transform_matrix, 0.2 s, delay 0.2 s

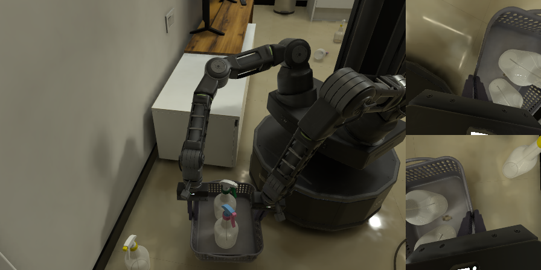R 616 -69 146, 11 13 -98, 81 -59 1, 9. L 416 71 147, 1 -22 -98, 80 -58 14, 6. Camera 927 495 1072, -42 -65 -64, -83 55 -2
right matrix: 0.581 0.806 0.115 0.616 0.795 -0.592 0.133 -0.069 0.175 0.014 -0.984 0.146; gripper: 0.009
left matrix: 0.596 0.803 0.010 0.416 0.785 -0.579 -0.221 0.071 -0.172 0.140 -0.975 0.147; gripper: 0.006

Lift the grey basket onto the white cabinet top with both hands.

right matrix: 0.577 0.806 0.130 0.613 0.798 -0.591 0.121 -0.117 0.175 0.034 -0.984 0.236; gripper: 0.000
left matrix: 0.602 0.799 0.010 0.413 0.780 -0.585 -0.222 0.027 -0.171 0.141 -0.975 0.238; gripper: 0.000
